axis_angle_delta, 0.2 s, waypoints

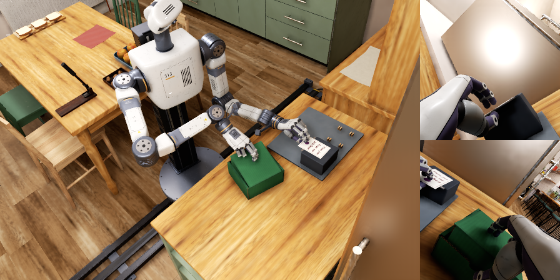R 539 67 111, 23 13 -96, 96 13 25, 76, tips 15 1 124, 24 92 125, 6 93 125, -10 41 64, -21 40 58. L 620 313 87, 89 18 -43, -42 -9 -90, 13, tips 16 -35 122, 23 -62 124, 6 -64 124, -10 -40 64, -21 -39 58. Base. Camera 1327 -473 1288, -60 29 -74, 54 83 -12

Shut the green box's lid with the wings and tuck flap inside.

right position: -0.5 0.2 -0.5; rotation: 0.09 1.00 -0.02 4.2; gripper: 7.4; thumb: 0.0 0.2 0.0; middle: 0.0 0.0 0.0; ring: 0.0 0.0 0.1; little: 0.0 0.0 0.0
left position: -0.1 0.0 0.0; gripper: 1.9; thumb: 0.0 0.6 0.2; index: 0.1 -0.3 0.1; middle: 0.0 -0.3 0.2; ring: 0.0 0.0 0.2; little: 0.0 0.0 0.1
base: 0.0 0.0 0.0
